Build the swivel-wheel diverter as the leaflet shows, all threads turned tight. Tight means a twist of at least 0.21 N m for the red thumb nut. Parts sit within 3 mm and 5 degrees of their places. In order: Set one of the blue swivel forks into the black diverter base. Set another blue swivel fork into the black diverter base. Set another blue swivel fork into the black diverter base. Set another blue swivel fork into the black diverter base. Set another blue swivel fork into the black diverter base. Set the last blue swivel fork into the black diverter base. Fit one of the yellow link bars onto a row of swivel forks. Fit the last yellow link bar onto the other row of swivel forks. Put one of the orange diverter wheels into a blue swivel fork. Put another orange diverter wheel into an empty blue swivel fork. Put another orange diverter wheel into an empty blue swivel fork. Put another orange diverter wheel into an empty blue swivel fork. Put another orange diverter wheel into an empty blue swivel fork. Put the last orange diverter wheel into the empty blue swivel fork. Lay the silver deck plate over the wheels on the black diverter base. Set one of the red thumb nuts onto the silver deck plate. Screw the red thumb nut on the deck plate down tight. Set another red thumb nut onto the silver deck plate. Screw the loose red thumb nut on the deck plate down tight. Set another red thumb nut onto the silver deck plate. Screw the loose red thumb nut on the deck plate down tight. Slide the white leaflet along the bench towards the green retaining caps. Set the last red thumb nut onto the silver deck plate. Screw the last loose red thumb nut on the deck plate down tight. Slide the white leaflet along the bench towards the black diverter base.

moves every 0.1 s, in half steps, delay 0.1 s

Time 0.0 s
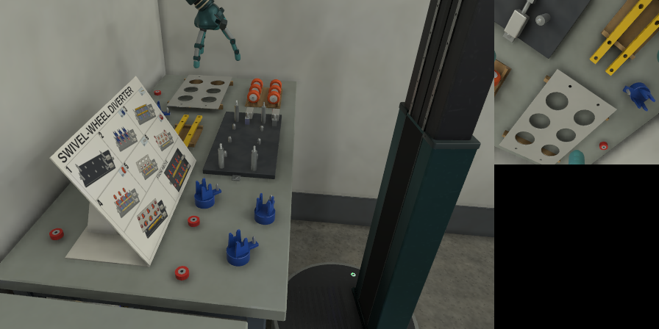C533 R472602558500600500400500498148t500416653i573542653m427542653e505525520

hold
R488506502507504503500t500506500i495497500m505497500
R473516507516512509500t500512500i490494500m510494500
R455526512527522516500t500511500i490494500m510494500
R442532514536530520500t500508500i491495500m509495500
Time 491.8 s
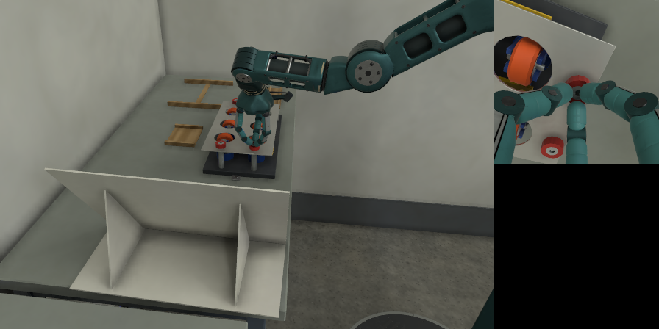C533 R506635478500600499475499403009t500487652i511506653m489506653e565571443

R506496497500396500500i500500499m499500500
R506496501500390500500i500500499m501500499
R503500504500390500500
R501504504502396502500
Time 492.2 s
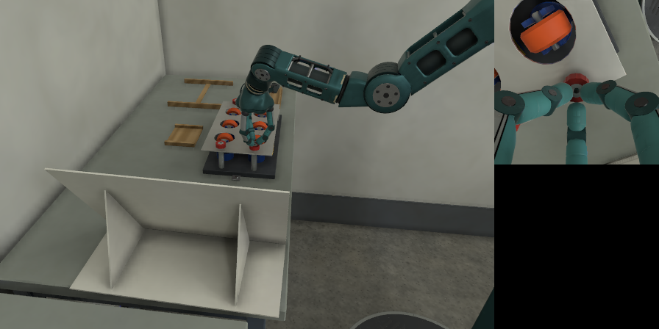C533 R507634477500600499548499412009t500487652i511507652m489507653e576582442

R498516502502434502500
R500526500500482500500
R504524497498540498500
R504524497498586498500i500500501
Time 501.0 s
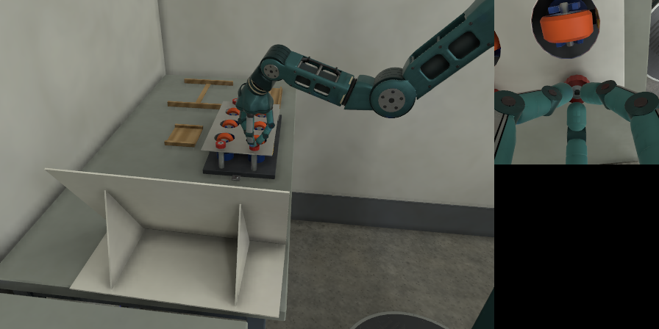C533 R507635478500600500574500433009t500487652i511506652m489507653e580585443

R504524499500540500500
R504524499499584496500i500500501
R500524500497606496500
R498522500499612496500
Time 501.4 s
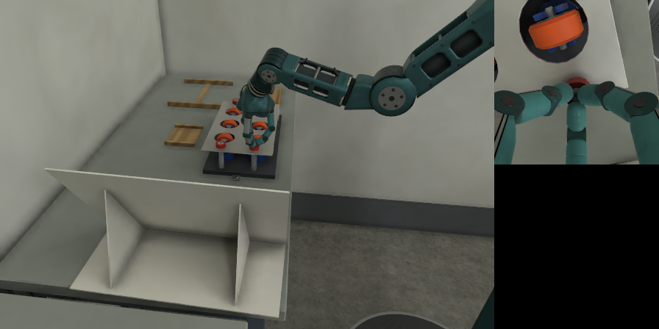C533 R507635478499600500547500412007t500487652i509505651m490506651e578584442

R500522500500614498500i502501503
R500520500502606498500i503502503m497502503
R500506500502568498500t500501501
R498494500501520496500
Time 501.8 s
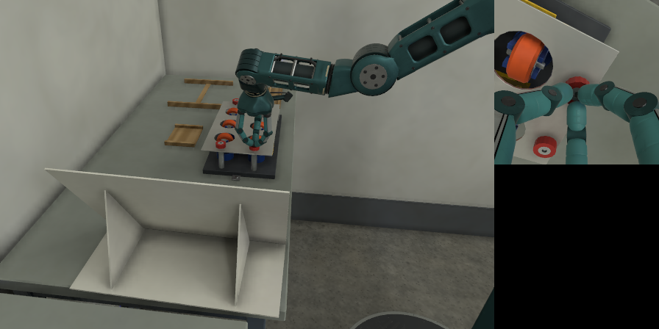C533 R507635478499600500475500403006t500487652i509505651m491505651e566573443

R498494500500464498500i504503503m496502503
R502496500500418500500
R508496499500396500500i501500500m500500499
R506498501502392500500m501499498
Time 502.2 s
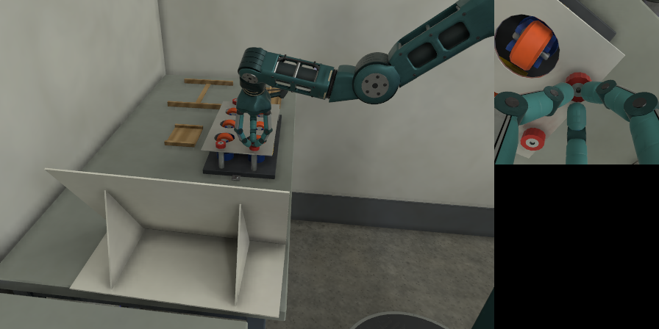C533 R506635477500600499509499400011t500488653i512507654m487507654e570577442

R503500504502390500500t500499500i499499499
R498504502500398500500
R498516502500436502500
R500526502500482502500
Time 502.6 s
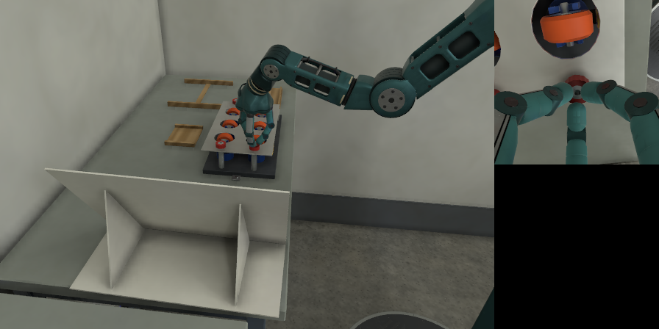C533 R506635478500600500574500432010t500487653i512507653m489507652e580585443

R504524497500540500500
R502524498498584498500
R500524498497606496500m500500501
R500524498499612496500
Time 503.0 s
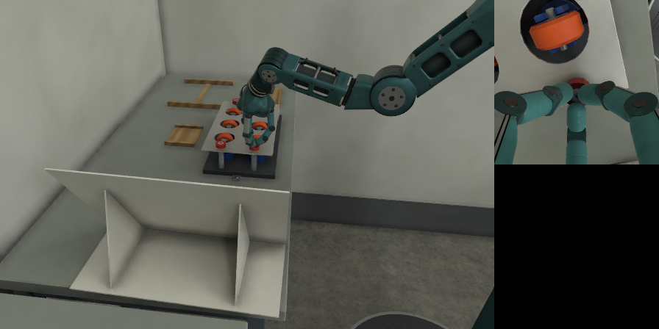C533 R507635478499600500547500412008t500487653i510506651m489506651e578584442

R500522498500612498500i502501502m500500502
R498520498500606498500t500500499i502501502
R500508500499568496500i503502502m499501502
R500496500501520496500i503502503
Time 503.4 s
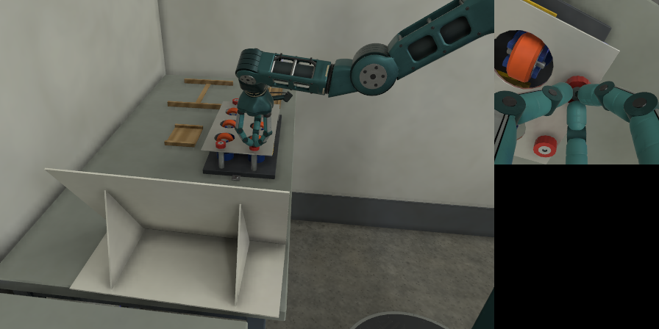C533 R506635478499600500474499403006t500487652i509505651m491505651e566573443

R500494500502464498500t500501500i504502503m496502503
R502494500500418500500
R508496499500396500500m499500500
R506498501502392500500
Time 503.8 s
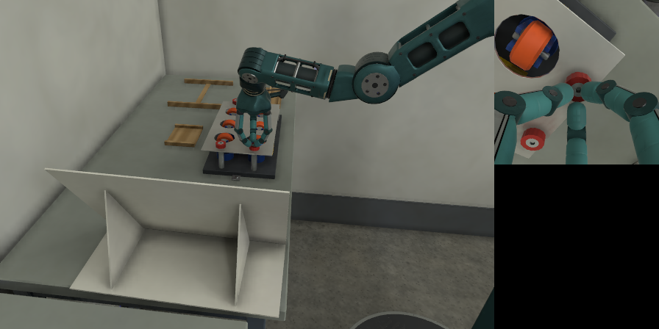C533 R506635477500600499509499400010t500487652i512507654m488507654e570576442

R502500502502392500500i499499499m501500499
R498504502500398500500
R499516504500434502500m500500499
R500526502500482502500
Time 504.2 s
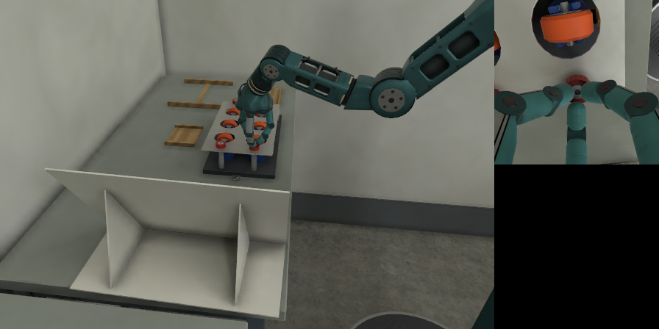C533 R506635478500600500574500432009t500488652i512507653m489506653e580585443

R504526499500540500500
R504524497497584496500
R502524498497606496500m500500501
R500522498499612496500
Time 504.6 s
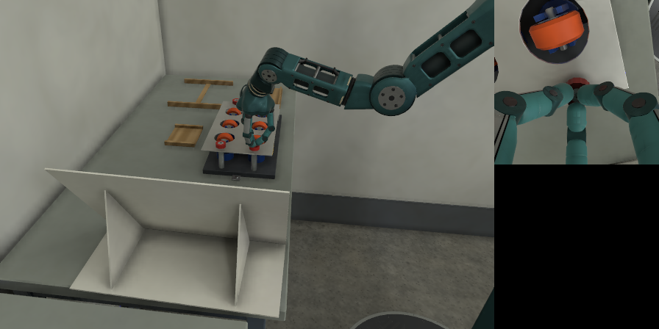C533 R507635478499600499547500412006t500488652i509505651m490506651e578584442

R500522498500614498500i503502502
R500522500502606498500m499501502
R500522500501568496500t500499501i504502503m498501503
R500522500501528496500
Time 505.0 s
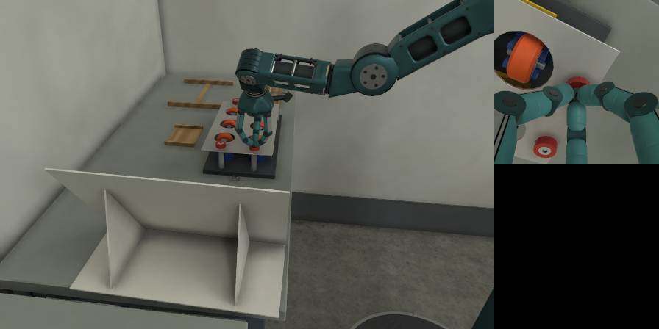C533 R507636478498600500475500403006t500488652i509505651m491505651e566573443

Ri505503503m497502503
Ri505503503m496503503
R502520502i506503504m495503503
R502508500m494503504
R502496500500494498500i507504504
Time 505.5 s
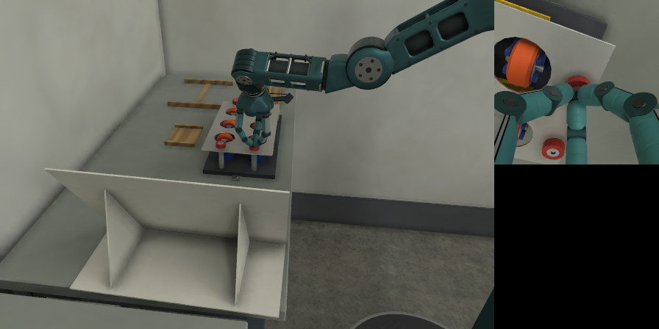C533 R506635478499600500470500405005t500487653i509505651m492505651e564569443

R500494500500458498500m493504504
R502496500500418498500
R506498499502398500500m500500499
R506500501502392502500m503498498
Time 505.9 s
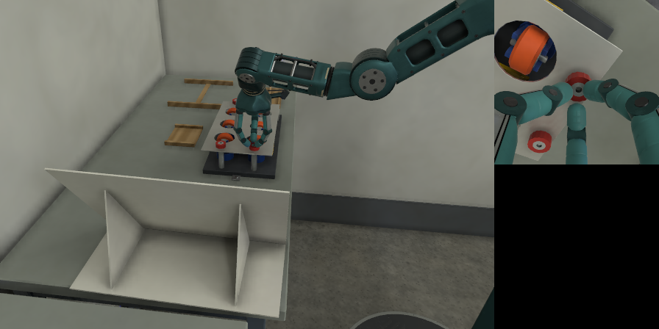C533 R506635477500600499499499400014t500487653i514508654m485508655e569576442

R502500502500392500500t500501499i499499499m503498497
R501502504500398500500i496498498
R499516504500436500500
R500528502500482500500
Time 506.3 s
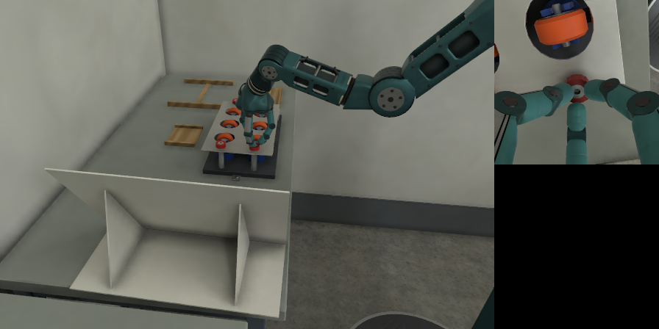C533 R507634478500600500569500427011t500488652i514508654m489507652e580585443

R501526496500540500500
R501524496500584500500i499499500
R497524494498606498500m500500501
R497524496498610498500i500500501
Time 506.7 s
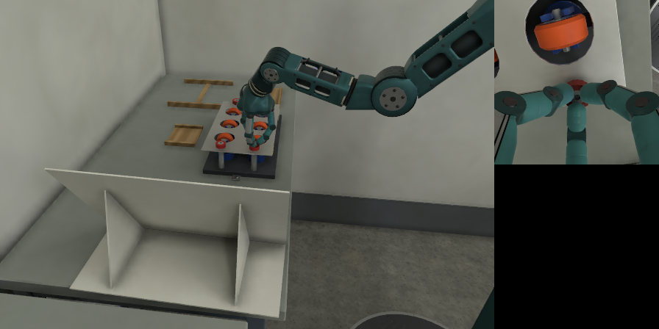C533 R507635478499600501554501416008t500488652i511506651m489506651e578584442

R495522497500612498500i500500502
R498520498500606498500m498501502
R498506500502568498500t500499501i501501503m497502503
R498494500502520498500
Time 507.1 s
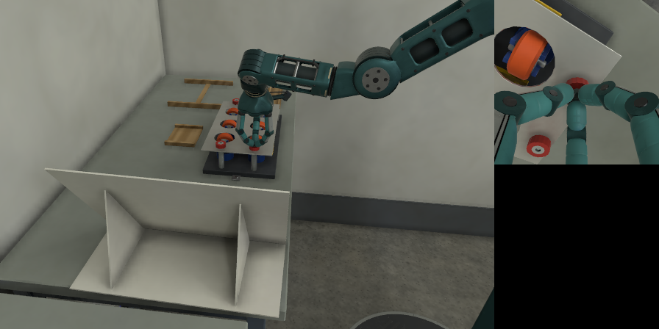C533 R507636478499600500481499402005t500488652i510506651m491505651e566572443

R496494501500464498500i503502503m496502503
R500496498500420500500
R506498499500396500500i501500500m500500499
R508498501502392500500
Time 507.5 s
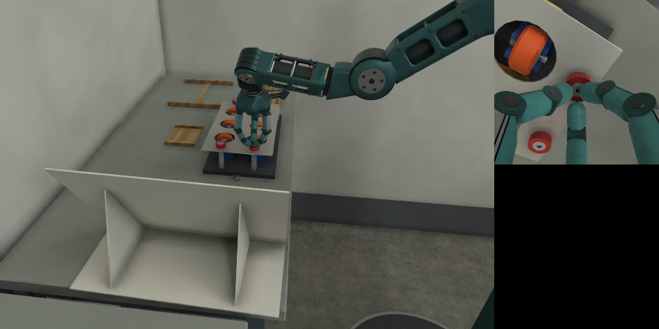C533 R506635477500600499499499400010t500487653i511506654m488507654e569576442

R503498504502392502500i500500499
R498504502500400502500
R498516502500436500500
R500526502500482500500
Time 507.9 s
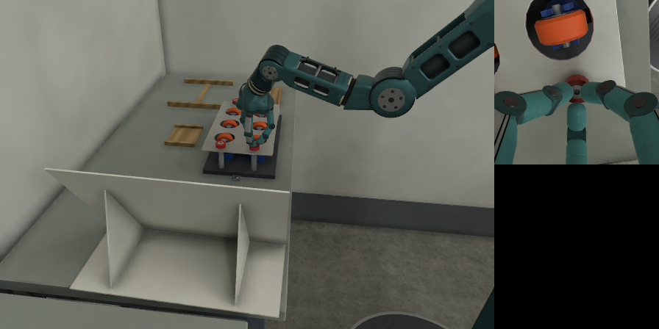C533 R507635478500600500568500427010t500487653i511507653m488507653e580585442

R502524500500538500500
R502524500500584498500
R500524500499606496500m500500501
R500524500499612496500t500501499
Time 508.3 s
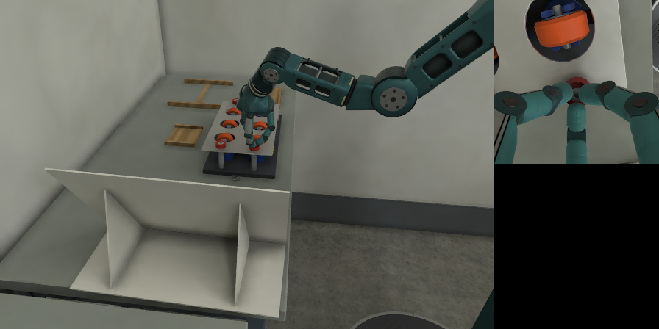C533 R507635478499600500555501416008t500487653i510506651m489506652e578584442

R500524500500612498500
R500520500500604498500
R500508500502568498500i502501502
R500496500501522496500i502501503m499501502
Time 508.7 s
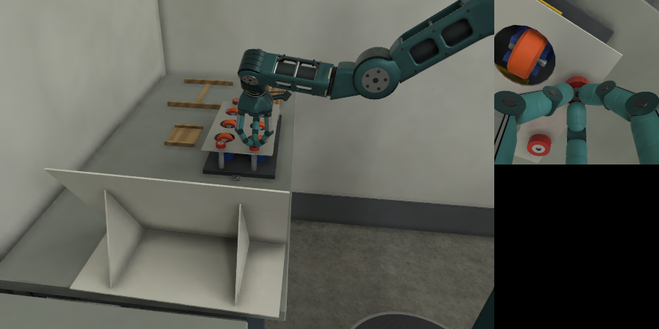C533 R507636478498600499481499402007t500487652i510506651m490506651e566573443

R500494500500464498500
R502496500500418500500i502501502
R506498499502396500500i501500500
R506498501502392500500m500500499
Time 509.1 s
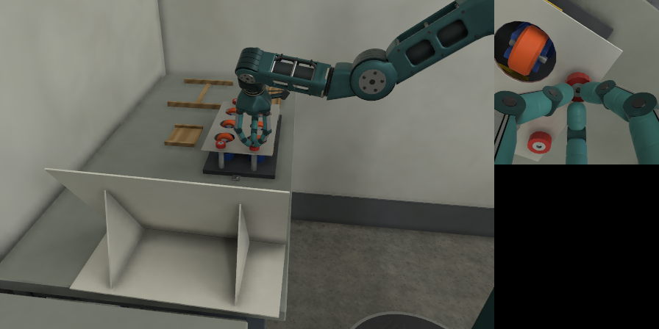C533 R506635478500600499499499400009t500487652i511507653m489507653e570577442

R502498502502392500500i500500499
R500504502500400500500
R498516502500436500500i499500499
R500526502500482502500
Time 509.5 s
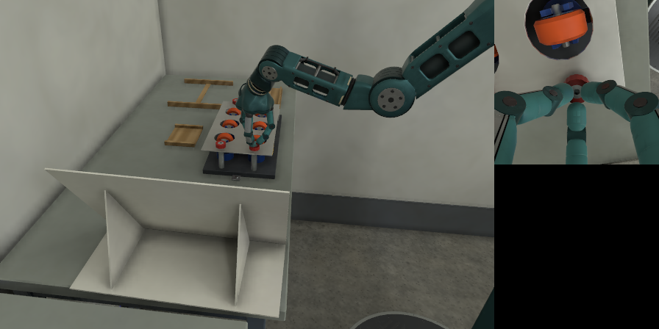C533 R507635477501600500569500427009t500487652i512507653m489506652e580585442

R502524500500538500500
R502524500498584498500i500500501m500500501
R500524500497606496500
R500522498499612496500
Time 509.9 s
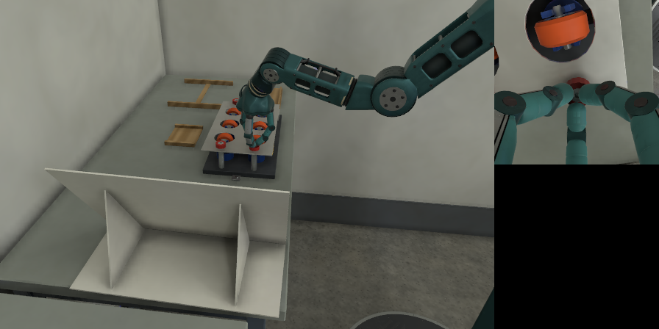C533 R507636478499600500555500416007t500487652i510506651m489506651e578584442

R500524498502612498500i502501502m499501502
R500520498502604498500
R500508500500568498500i502501503
R500494500499522496500m497502503
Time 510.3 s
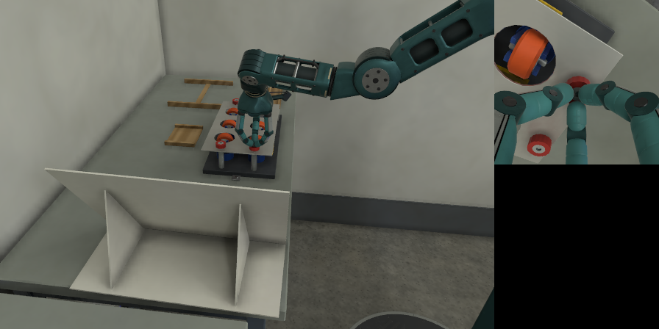C533 R507636478498600500481500402006t500487652i510506651m491505651e566573443

R500494500500464498500i503502503
R502496498502418500500
R506498499502396500500i501500500m500500499
R506498501502392500500
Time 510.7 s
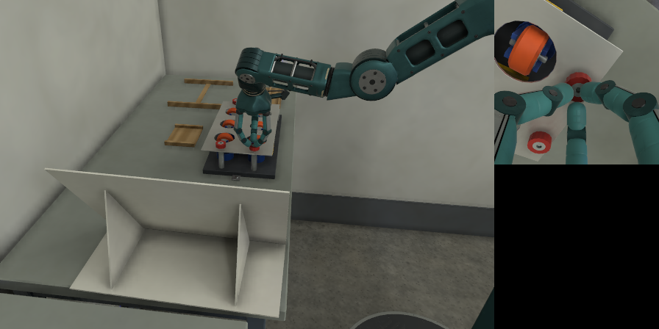C533 R506635477500600499499499400010t500487652i511507654m488507654e570577442

R503498504500392500500i500500499
R500504502500400500500i499500499
R498516502502436502500
R500526502500482502500
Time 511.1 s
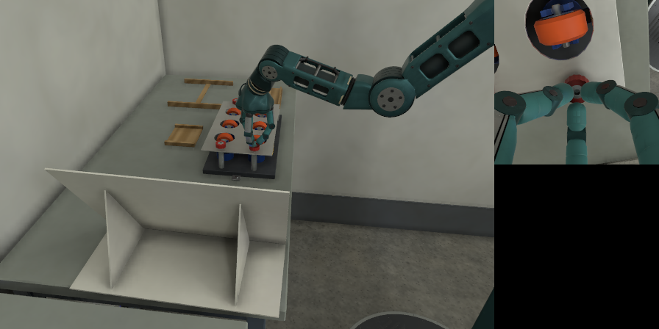C533 R507635478500600500569499427009t500487652i511507653m488507653e580585443

R502524500500540500500
R502524500497584496500m500500501
R500524500497606496500
R500524500499612496500i502501502
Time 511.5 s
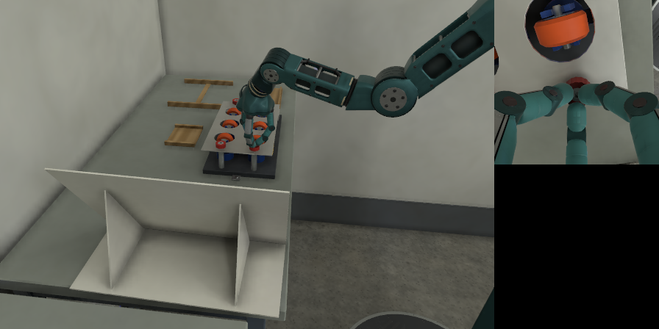C533 R507636478499600500554500416007t500487652i509505651m490506651e578584442

R500522500502612498500i502501502
R500522500502604498500i503501502m498501502
R500522500501568496500i503502503
R500522500501528496500m497502503
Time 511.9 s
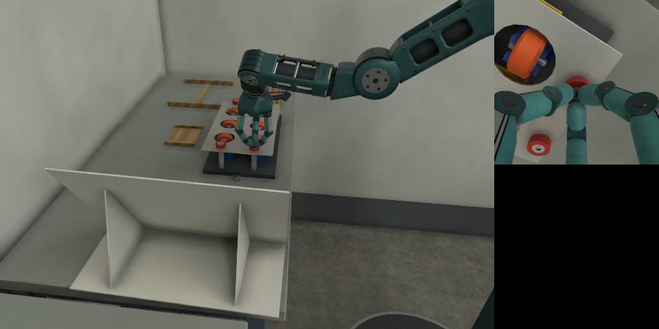C533 R506636478498600500481500402006t500488652i510506651m491505651e566573443

Ri504502503
R502522500i504502504
R502522500500502498500m495503504
Ri505503504
R502520500t500497500i508505503m492505503
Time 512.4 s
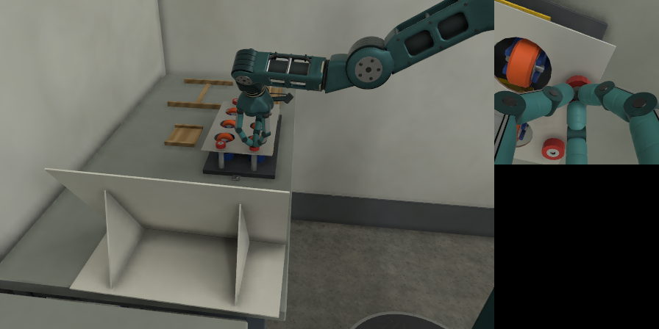C533 R506635478499600500470500405006t500488652i509505652m491505652e564569443

R502508500t500491500i514508503m485508503
R502494500500494498500t500486501i521512503m478513503
R500492500500456498500i522513502m477513502
R502494500500414500500t500494500i511506500m492504499
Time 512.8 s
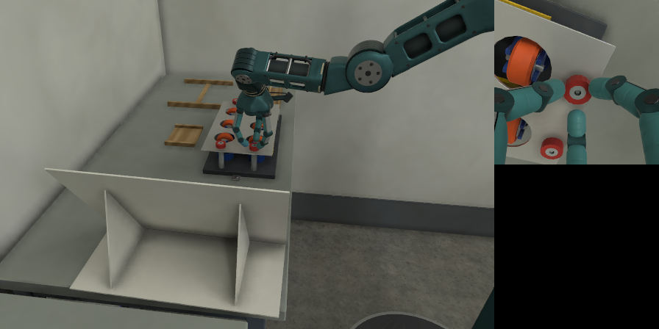C533 R506635478500600499475499403035t500476653i523513654m476514654e565571443

R506496499502390500500i498499499m503498499
R506496501502386502500i494496499m506496499
R502500502500386500500
R498504502500394500500i497498499
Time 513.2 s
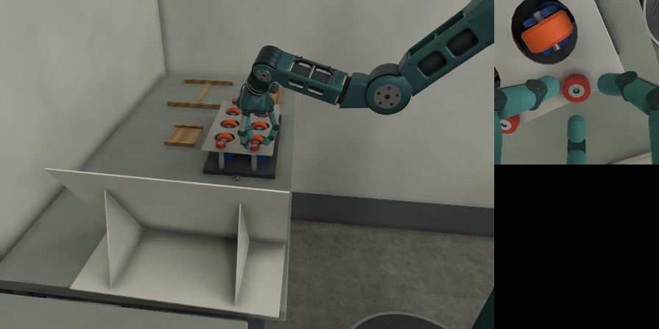C533 R507634477500600500550500414040t500473652i525515653m475514653e576583442

R496514503502432502500
R500522502500474502500
R504520499
R502514500500500500500
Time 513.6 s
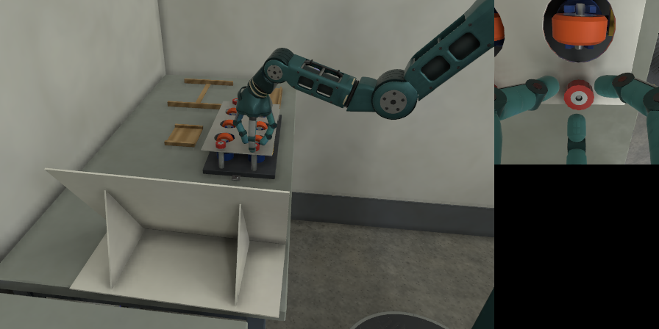C533 R506637478500600500581500441038t500473652i524514652m476514653e582586443

hold
hold
R500500500
hold
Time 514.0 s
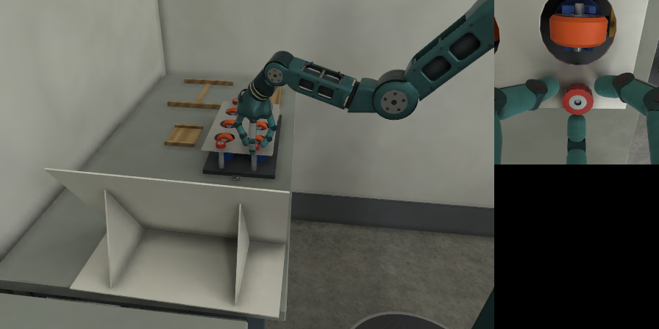C533 R506638478500600500580500441038t500473652i524514652m476514653e582586443

Rt500503500i498499500m503498500
Rt500508500i493496500m508495500
Rt500512500i490494500m511494500
Rt500504499i495497498m506496498
Rt500513493i483490490m518490489
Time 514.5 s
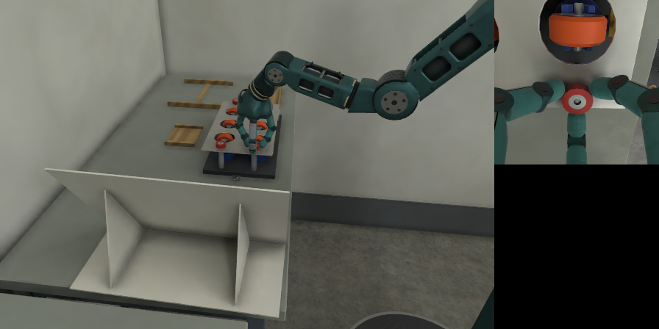C533 R507638478500600500580500441025t500480653i518511653m482511653e582586443

Rt500521488i474485482m528484480
R500500500500506500500t500523487i472484481m529483479
R502498500500542500500i472484480m529483479
R502498500500582498500t500523487i471483479
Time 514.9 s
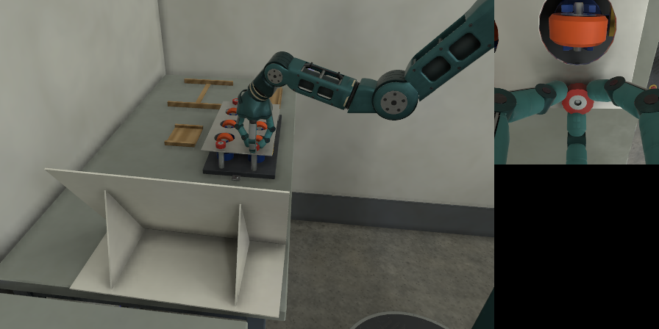C533 R506639478500600500580500439021t500482651i517510651m484509652e582586443

R502498500500604498500t500524486i470483478m531482477
R502498498500608500500t500527483i467481474m534480472
R500498498502608500500t500528482i466480472m536479470
R500498498502604500500t500529482i465480471m537478469
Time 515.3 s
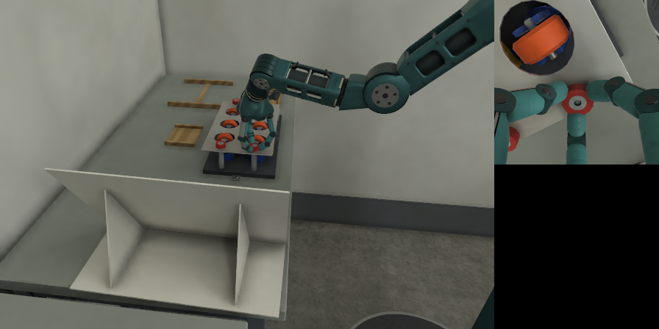C533 R507639478500600499525499403020t500482651i516509651m483510652e574581442

R498496498502584500500m537478468
R498496500500558500500
R498496500500530500500
R498496500500512500500
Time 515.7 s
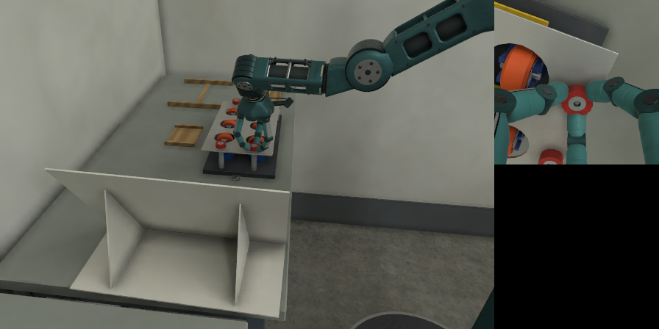C533 R507639478500600500467500406020t500483651i516509651m483510652e564569443

hold
hold
R496496501500510500500
R496496499500520500500
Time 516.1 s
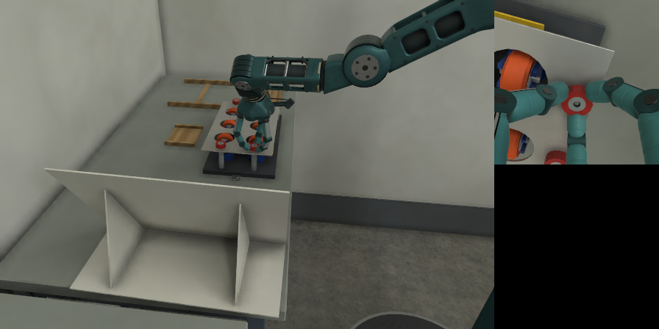C533 R507639478500600500463500407020t500483651i515509651m483510652e563568443

R494496499498530500500
R494496501498534502500
R496496501500526502500e466436512
hold
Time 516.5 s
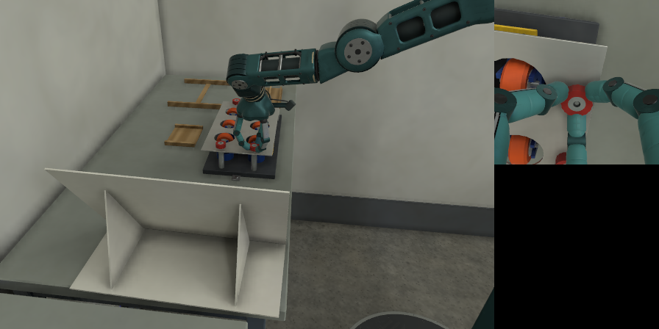C533 R507639478500600500449500414020t500483651i515509651m483510652e557559445

hold
Ri466481472
Rt500524486i469484478m534480475
Rt500511495i486492493m516491492
Rt500499500i500500501m501500500
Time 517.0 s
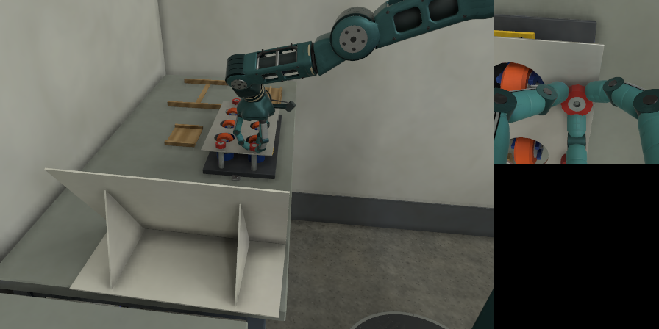C533 R507639478500600500445501416020t500483651i516509651m482510652e555555446

Rt500499500i501500500m499500500
Rt500499499i501500499
Rt500499499i500500498m499501499
Rt500496500i502501499m496502500
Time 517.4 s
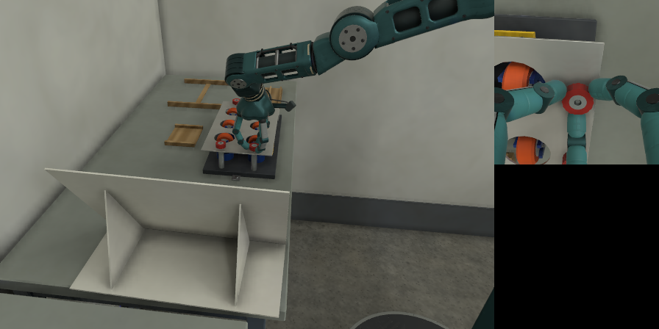C533 R507639478500600501444501417026t500480651i519511652m481511653e555555446

Rt500493501i503502500m495503500
Ri504502500m497502500
Rt500497501i503502501
Rt500499501
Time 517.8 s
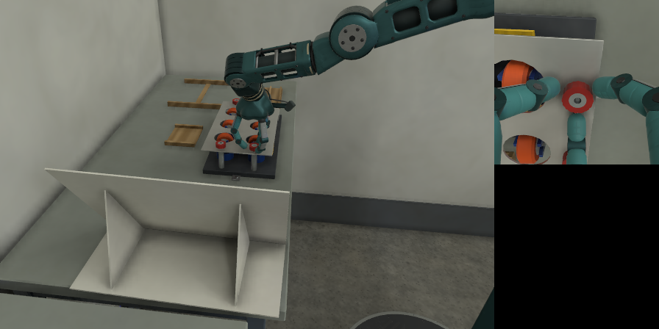C533 R507638478500600500444500417036t500474652i523513652m477513652e555555446

hold
hold
R500498500
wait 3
R500482500t500504500i496498500m503498500
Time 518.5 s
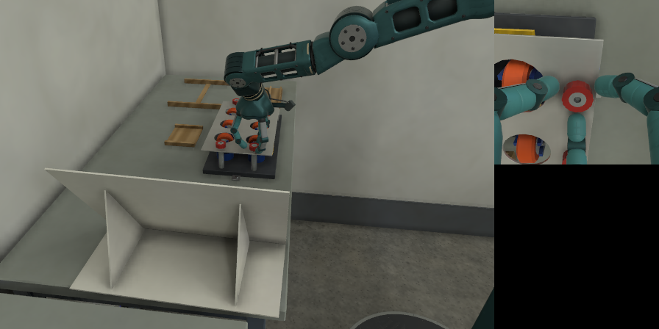C533 R507638478500600500444500417037t500473652i524514652m477513652e555555446

R500462498t500504499i495497499m505497499
R501446492500496500500t500502500i499499500m501499500
R499436484498488498500t500503499i496498499m504498499
R498444474498478498500t500509497i489494495m510494495
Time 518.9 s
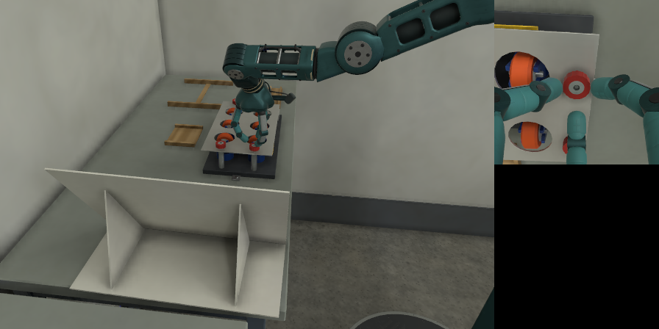C533 R506631477500600500445500417030t500476652i520512652m480512652e559563444

R496456466497468496500t500502499i497498499m502499499
R498466462497462496500t500497502i503502502m496502502
R496466462497462496500t500495502
R496466462497462496500
